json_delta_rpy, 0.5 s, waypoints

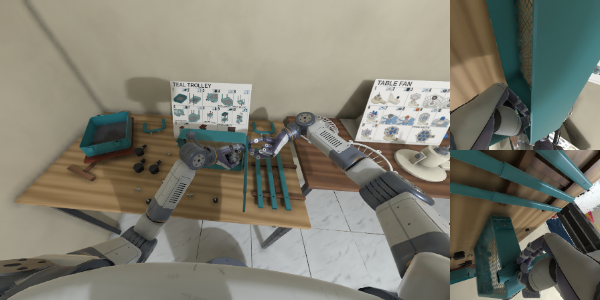R 554 -70 158, 3 100 0, -70 2 -71, 13, tips 15 31 124, 24 57 125, 7 62 126, -10 42 56, -22 41 51. L 541 -26 156, 53 -85 6, -11 0 99, 0, tips 19 -41 124, 17 -52 125, 7 -46 63, -10 -43 55, -22 -42 51. Base. Head 5 49. Camera 128 7 619, 65 5 -76, 8 -100 0

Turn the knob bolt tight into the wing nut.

{"right": {"position": {"x": -0.3, "y": -0.1, "z": 1.3}, "rotation": {"roll": 0.4, "pitch": 19.8, "yaw": 0.5}, "grip": 0.00, "thumb": {"thumb_x": 1.2, "thumb_y": 11.1, "thumb_z": -3.0}, "index": {"index_x": -1.2, "index_y": -4.6, "index_z": -1.5}, "middle": {"middle_x": -0.4, "middle_y": -6.8, "middle_z": -2.6}, "ring": {"ring_x": -0.1, "ring_y": 0.2, "ring_z": -0.1}, "little": {"little_x": 0.4, "little_y": 0.0, "little_z": -0.1}}, "left": {"position": {"x": -0.4, "y": -0.5, "z": -0.8}, "rotation": {"roll": 0.0, "pitch": 0.1, "yaw": -0.1}, "thumb": {"thumb_x": 3.8, "thumb_y": -34.8, "thumb_z": -19.9}, "index": {"index_x": 7.0, "index_y": 29.1, "index_z": -18.0}, "middle": {"middle_x": 0.0, "middle_y": 0.0, "middle_z": 0.1}, "ring": {"ring_x": -0.2, "ring_y": -0.2, "ring_z": 0.6}, "little": {"little_x": 0.4, "little_y": 0.1, "little_z": 0.3}}, "base": {"forward": 0.0, "left": -0.1, "turn_left": 0.0}, "head": {"pan": 0.1, "tilt": 0.0}}
